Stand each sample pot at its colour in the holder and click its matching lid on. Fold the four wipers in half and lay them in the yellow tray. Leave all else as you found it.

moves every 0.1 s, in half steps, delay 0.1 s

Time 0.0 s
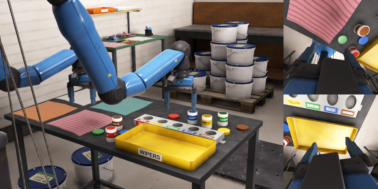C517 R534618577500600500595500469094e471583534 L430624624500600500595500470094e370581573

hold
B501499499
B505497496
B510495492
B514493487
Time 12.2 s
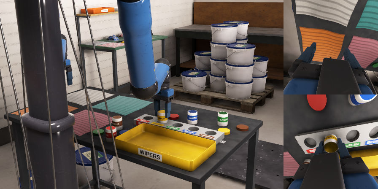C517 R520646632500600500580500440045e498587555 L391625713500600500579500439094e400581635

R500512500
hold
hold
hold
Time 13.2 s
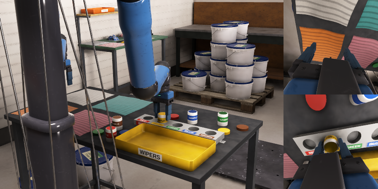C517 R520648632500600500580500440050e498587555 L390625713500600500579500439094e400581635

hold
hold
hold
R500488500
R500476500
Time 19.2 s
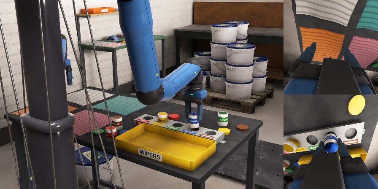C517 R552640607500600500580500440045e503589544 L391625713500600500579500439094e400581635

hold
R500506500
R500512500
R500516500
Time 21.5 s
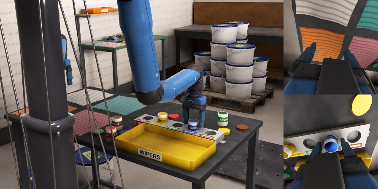C517 R552647607500600500580500440064e503589544 L391625713500600500579500439094e400581635

R505450503
R523452514
R541464526
R553482535
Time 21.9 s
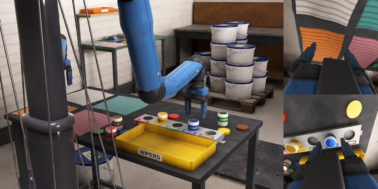C517 R555637609500600500580500440064e505588546 L390624713500600500579500439094e400581635

R560496539
R562500542
R562498540
R560498539
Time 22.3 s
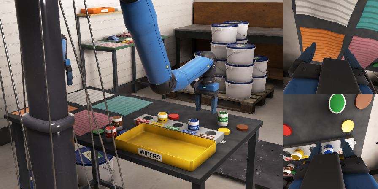C517 R569636618500600500580500440064e515583557 L391625713500600500579500439094e400581635

R560498539
R560498539
R560502539
R553518537
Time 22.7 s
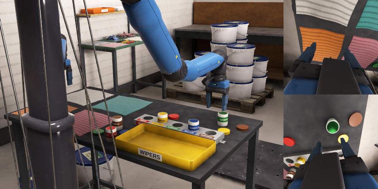C517 R580636626500600500580500440064e526575567 L390625713500600500579500439094e400581635

R542534529
R525548516
R507552504
R498540500
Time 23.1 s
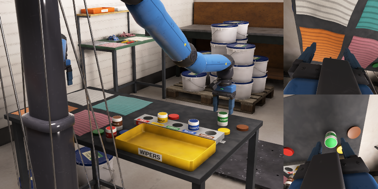C517 R590643632499600499580500440064e537563577 L391625713500600500579500439094e400581635

R498524500
R500512500
hold
hold
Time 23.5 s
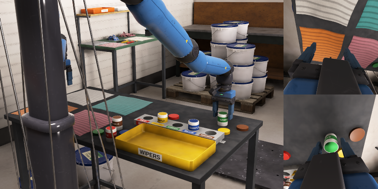C517 R590650632500600500580500440064e539559579 L390625713500600500579500439094e400581635

R500500498500500500460
R498500500500500500460
R498500500500500500460
hold
hold
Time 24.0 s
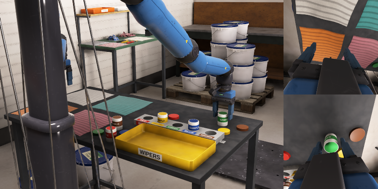C517 R589650632500600500580500440056e539560579 L391625713500600500579500439094e400581635

R500498500500500500460
R500498500500500500490
R500498500500500500490
R500498500500500500490
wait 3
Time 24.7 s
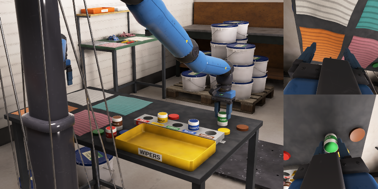C517 R590650632500600500580500440045e539559579 L391625713500600500579500439094e400581635

hold
R500490500
R500476500
R500458498
R499442498
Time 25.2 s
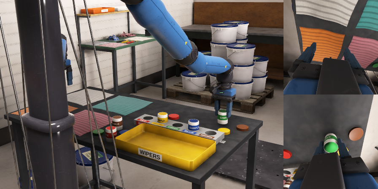C517 R590646632500600500580500440045e538561578 L391625713500600500579500439094e400581635

R490434498
R479436495
R455458489
R436482485
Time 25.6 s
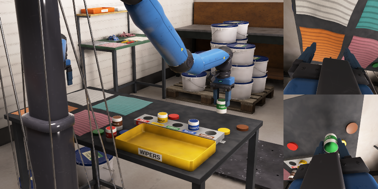C517 R587633631500600500580500440045e533568573 L391625713500600500579500439094e400581635

R426496482
R424498482
R424500484
R426500484
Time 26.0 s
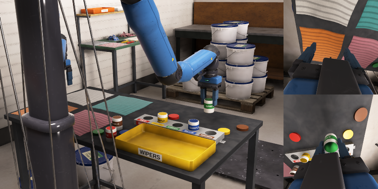C517 R570631627500600500580500440045e521577566 L391625713500600500579500439094e400581635

R426502482
R426502482
R426500482
R426498482
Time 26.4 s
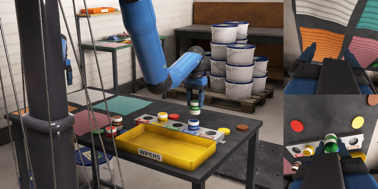C517 R554632623500600500580500440045e511584559 L391625713500600500579500439094e400581635

R428502483
R432508484
R447526489
R468542494
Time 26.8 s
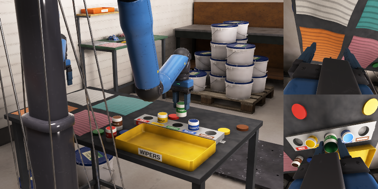C517 R538633620500600500580500440045e503587551 L390625713500600500579500439094e400581635

R486538497
R496524499
R500512500
hold
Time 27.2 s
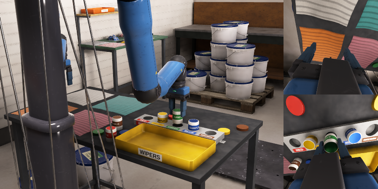C517 R536640619500600500580500440045e500588548 L391625713500600500579500439094e400581635

R500498498
hold
hold
R500506500
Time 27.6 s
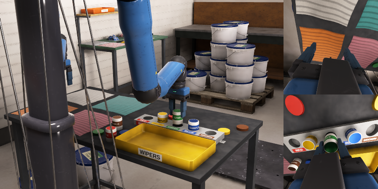C517 R536641619500600500580500440045e500588548 L390625713500600500579500439094e400581635

R500512498
R500516498
R499518498
R498518500
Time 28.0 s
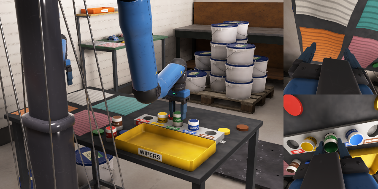C517 R536643619500600500580500440045e500588548 L391625713500600500579500439094e400581635

R500516500
R500516500
R500514500
hold
